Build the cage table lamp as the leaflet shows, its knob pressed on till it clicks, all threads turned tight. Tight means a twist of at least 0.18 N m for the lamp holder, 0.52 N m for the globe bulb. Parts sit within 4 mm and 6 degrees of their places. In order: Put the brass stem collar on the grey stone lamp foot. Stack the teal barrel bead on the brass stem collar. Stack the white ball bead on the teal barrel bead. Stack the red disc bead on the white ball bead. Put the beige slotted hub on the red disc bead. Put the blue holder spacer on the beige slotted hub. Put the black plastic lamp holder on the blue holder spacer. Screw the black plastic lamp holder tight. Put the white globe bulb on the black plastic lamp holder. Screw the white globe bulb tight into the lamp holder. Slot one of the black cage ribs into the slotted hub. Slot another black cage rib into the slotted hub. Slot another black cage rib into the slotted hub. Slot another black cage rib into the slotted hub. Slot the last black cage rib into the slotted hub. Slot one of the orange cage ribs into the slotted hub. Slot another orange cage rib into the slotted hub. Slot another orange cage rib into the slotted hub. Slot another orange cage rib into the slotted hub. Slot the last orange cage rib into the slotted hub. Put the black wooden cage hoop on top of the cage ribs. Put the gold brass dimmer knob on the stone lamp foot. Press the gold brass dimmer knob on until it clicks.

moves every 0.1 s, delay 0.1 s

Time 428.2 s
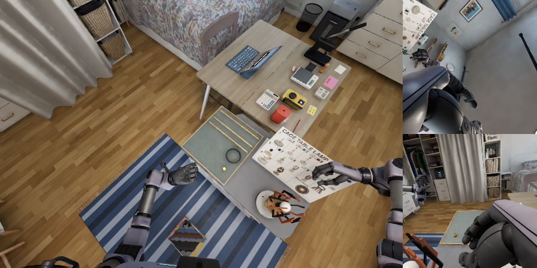C569 R632671261440571463439489578012t515533624i522561626m505561626r489540566l473538559e626611204 L491645269515402490407490465009t515471624i522437626m505457574r489460566l473462559e441649193 E505569

B520486499
hold
hold
hold
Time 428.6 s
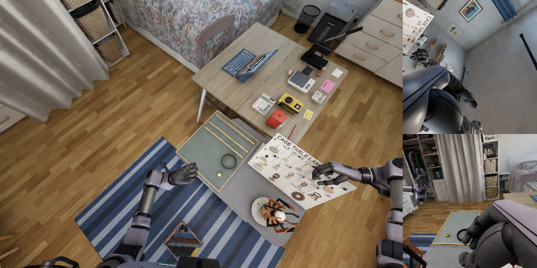C569 R631674263440571463439489578012t515533624i522561626m505561626r489540566l473538559e626614209 L489648272514402490407490465009t515471624i522437626m505457574r489460566l473462559e441652198 E505569

hold
hold
hold
hold
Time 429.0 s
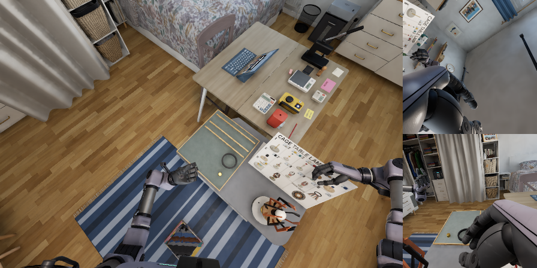C569 R631674261440571463439489578012t515533624i522561626m505561626r489540566l473538559e626614207 L489648270515402490407490465009t515471624i522437626m505457574r489460566l473462559e441652196 E505569

Rt500499501i500502500
Rt500487503i502518501m500509501r500500504l500500501
Rt499461500i504544496m500533500r500505521l500499512
Rt500444490i506555487m500556490r498537545l497515537
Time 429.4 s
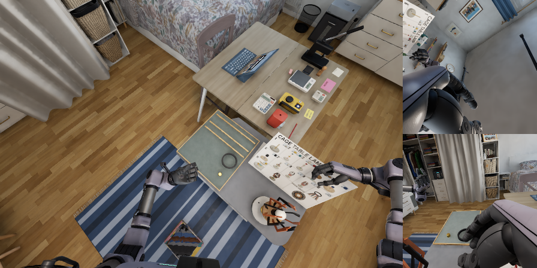C569 R631674261440571463439489578027t514526626i523571627m505566626r489540568l473538560e626614207 L489648270515402490407490465009t515471624i522437626m505457574r489460566l473462559e441652196 E505569

Rt501447483i505551479m500558482r494576538l489556542
Rt501464482m500537483r493582516l482586509
Ri502515489r495553495l485571485
Rm500508493r498525489
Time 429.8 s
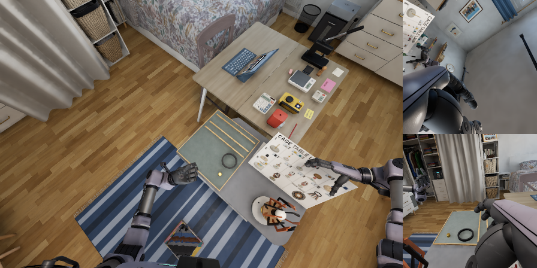C569 R631674261440571463439489578096t515469613i529629607m505627610r483617611l459606599e626614207 L489648270515402490407490465009t515471624i522437626m505457574r489460566l473462559e441652196 E505569

Rt500496496r499511493l498509490
hold
Rl500502498
R496503502501499500500t500501500i500497503m500497503r501495504l500499503 L496501499
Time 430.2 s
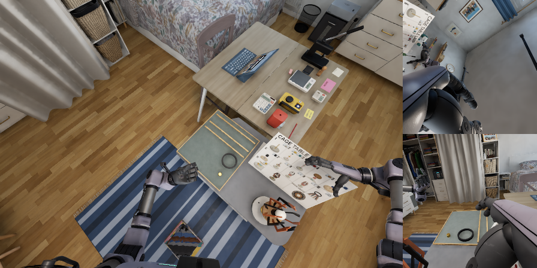C569 R631674261440571463439489578096t515463607i529632604m505633605r481633602l455625582e626614207 L489648270515402490407490465009t515471624i522437626m505457574r489460566l473462559e441652196 E505569

R486508506502498499500t500503502i499495505m500495505r501494505l501496505 L487502497
R475514511504496498500r501494505 L477504495
R466519514506494498500t500505503i499495504m500495504r500496503l501498503 L469506494
R460522518507493497500i500498501m500499500l501498503 L466507493
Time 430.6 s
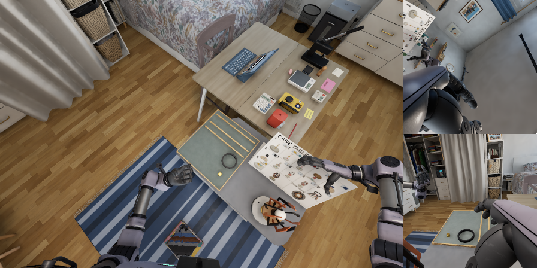C569 R623678265443574464435487575096t515465609i528627609m505629610r482627607l456621586e624616206 L482649268515402490407490465009t515470624i522437626m505457574r489460566l473462559e437651196 E505569

R457524520508493496500t500501500i500499501m500499501r500500501l500501499 L467506493
R456525519508493496500t500502501i500499500r500500501l500499501 L472506494
R456526519509494495500t500508505i500495503m500497502l500499502 L479505495
R456525520509494495500t500500501i500499501m500498501 L486503497
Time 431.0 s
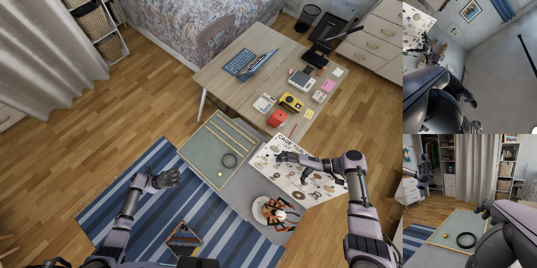C569 R605689273451581467427483566096t515469611i528625610m505627611r482626609l456621587e616627208 L469652266515402490407489465009t515470624i522437626m505457574r489460566l473462559e426650195 E505569

R457524519509494495500t500498499m500499501
R457524519509495494500 L499500500
R457525518509496493500
R455526518509495493500
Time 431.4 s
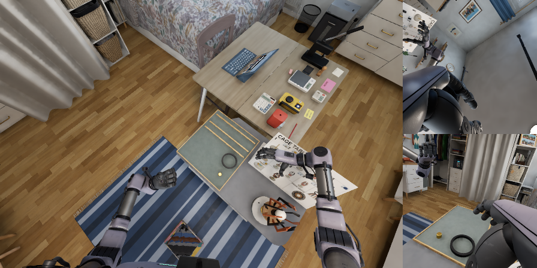C569 R587700281461588474420481557096t515469611i528624611m505626612r482626609l457618591e602637211 L467652265515402490407490465009t515470624i522437626m505457574r489460566l473462559e423649195 E505569

R455526518510495493500
R456526518510496493500
R458528517510496492500
R458529516510496492500
